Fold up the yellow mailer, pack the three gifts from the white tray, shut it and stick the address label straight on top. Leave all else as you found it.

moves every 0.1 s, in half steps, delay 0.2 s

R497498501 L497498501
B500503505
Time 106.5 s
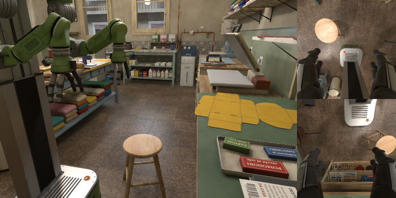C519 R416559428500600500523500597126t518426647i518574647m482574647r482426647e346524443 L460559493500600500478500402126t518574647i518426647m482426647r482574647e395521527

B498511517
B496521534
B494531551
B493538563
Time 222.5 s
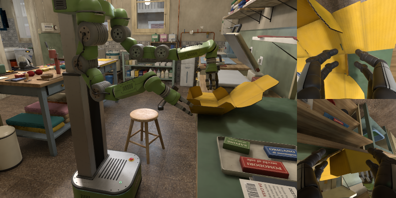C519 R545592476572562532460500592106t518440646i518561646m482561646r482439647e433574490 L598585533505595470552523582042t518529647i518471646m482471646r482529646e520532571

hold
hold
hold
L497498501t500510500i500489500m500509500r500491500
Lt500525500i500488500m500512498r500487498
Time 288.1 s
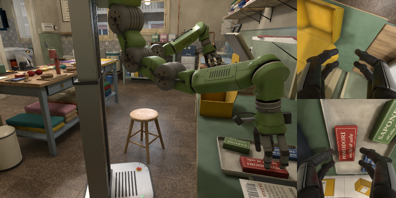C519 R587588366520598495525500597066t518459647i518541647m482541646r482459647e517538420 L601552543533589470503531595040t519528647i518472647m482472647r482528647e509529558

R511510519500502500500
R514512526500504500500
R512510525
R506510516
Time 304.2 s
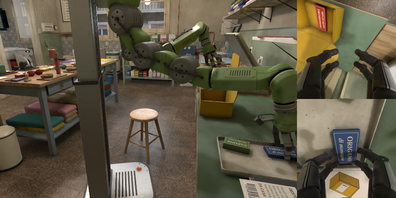C519 R615595383527596493524500597049t518468647i518533646m482529646r482472646e531534426 L601552543533589470503531595040t519528647i518472647m482472647r482528647e509528558

R499458502
R499458502
R496474502
hold
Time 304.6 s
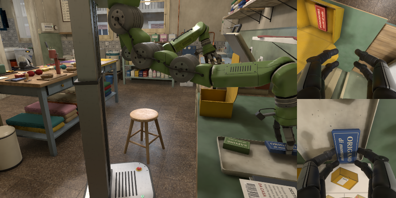C519 R615589383527596493524500597049t518468647i518533646m482529646r482472646e531532426 L601552543533589470503531595040t519528647i518472647m482472647r482528647e509528558

hold
R499496502
R494494506
R471484533498496499500
R445476562499492497500
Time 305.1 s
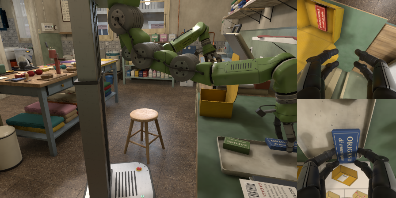C519 R615587384527596493524500597049t518468647i518533646m482529646r482472646e531532426 L601552542533589470503531595040t519528647i518472647m482472647r482528647e509528558

R430474580498492499500
R432472584500494500500
R435474587501496503500
R436476585
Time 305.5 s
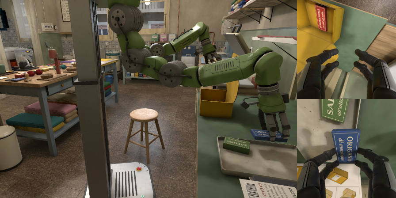C519 R605583396529596493520501598049t518468647i518533646m482529646r482472646e521539433 L601552543533589470503531595040t519528647i518472647m482472647r482528647e509528558

R436476585499500504500
R438474586499502504500
R440472590502502504500
R445472593
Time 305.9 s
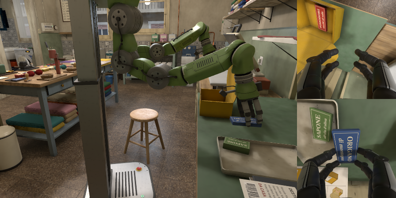C519 R591577415528596492519502598049t518468647i518533646m482529646r482472646e506545446 L601552543533589470503531595040t519528647i518472647m482472647r482528647e509528558

R453474596505498503500
R463476598507498504500
R476480602508498506500
R488484605508498506500
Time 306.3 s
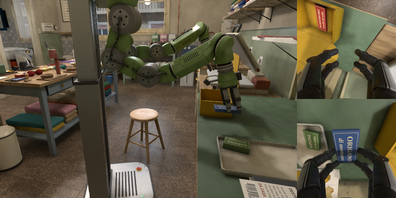C519 R582572434527596494519500598049t518468647i518533646m482529646r482472646e497544453 L600552543533589470503531595040t519528647i518472647m482472647r482528647e509528558

R500488608508498503500
R510490608506500502500
R517490608
R521492605502504501500
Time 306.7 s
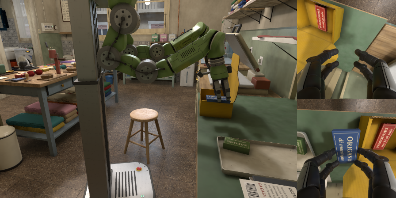C519 R582569456525597499519497598049t518468647i518533646m482529646r482472646e496541458 L601552543533589470503531595040t519528647i518472647m482472647r482528647e509528558

R524494605498504499500
R528494603497506498500
R529494604496506495500
R529498597496506495500
